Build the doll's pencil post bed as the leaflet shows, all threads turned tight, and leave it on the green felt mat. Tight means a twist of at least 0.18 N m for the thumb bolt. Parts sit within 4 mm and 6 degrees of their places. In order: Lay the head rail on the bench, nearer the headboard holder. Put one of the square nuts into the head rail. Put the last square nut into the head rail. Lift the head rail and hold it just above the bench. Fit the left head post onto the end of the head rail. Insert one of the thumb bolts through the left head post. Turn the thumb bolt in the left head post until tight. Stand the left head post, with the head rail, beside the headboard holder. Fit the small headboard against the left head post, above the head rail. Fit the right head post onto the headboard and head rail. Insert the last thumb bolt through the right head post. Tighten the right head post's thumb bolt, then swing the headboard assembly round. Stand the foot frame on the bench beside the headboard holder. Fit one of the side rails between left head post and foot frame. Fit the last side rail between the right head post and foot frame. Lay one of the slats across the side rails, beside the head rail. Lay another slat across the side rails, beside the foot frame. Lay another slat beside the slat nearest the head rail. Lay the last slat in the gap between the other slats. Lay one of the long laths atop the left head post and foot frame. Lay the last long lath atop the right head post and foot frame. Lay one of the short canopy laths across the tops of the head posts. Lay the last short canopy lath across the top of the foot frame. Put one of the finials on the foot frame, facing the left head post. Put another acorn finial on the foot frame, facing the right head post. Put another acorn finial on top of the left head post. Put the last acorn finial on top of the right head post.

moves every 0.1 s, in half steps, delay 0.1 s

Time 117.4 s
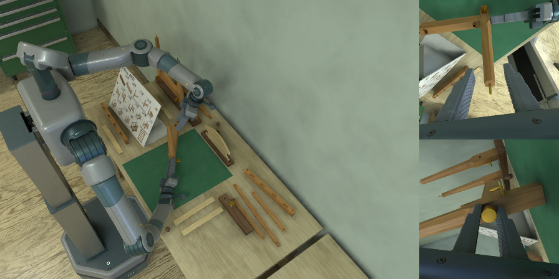C553 R451896512504500600453588502025e430846379 L462827517456590501497500400048e422760565

L496498501
hold
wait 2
L492506501
L486518503
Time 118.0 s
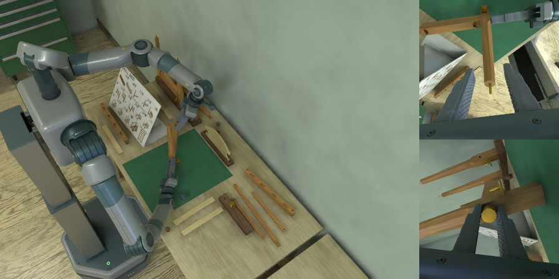C553 R451896512504500600453588502025e430846379 L462827517456590502497500400048e422760565

L476540504498500501500
L466558505
L458574506498502501500
L456580507497502499500
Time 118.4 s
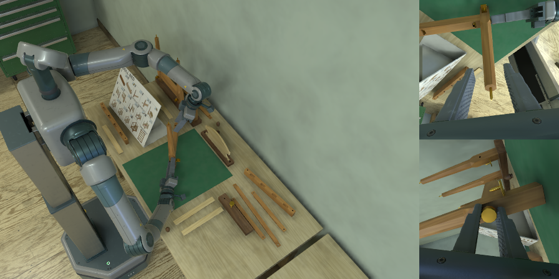C553 R451896512504500600453588502025e430846379 L459832517456590501497500400048e421763567

L457578504
L463566502
L473550501
L481532500
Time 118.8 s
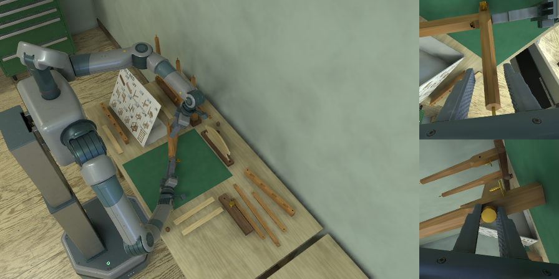C553 R451896513504500600453588502025e430846379 L453845518456590501496499400048e419771573

L487518500
hold
hold
hold
